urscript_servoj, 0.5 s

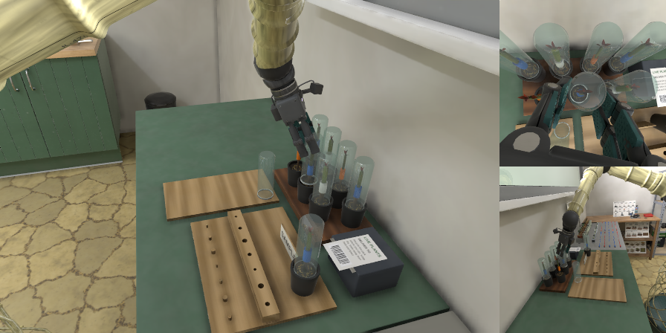R joints 124 36 30 95 -91 -58 -70, 844 -400 200, 24 -36 -90, -85 -53 -1, 45. Torso joints 720. Base. Camera 133 -760 644, 66 51 -55, 62 -79 1
servoj([2.1646, 0.6291, 0.5153, 1.6638, -1.5838, -1.0082, -1.2235])
rq_move(153)
set_torso([0.720])
set_base([0.000, 0.000, 0.0000])

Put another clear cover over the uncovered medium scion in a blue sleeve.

servoj([2.1464, 0.6212, 0.5072, 1.6596, -1.5948, -0.9890, -1.2088])
rq_move(158)
set_base([0.000, 0.000, -0.0001])
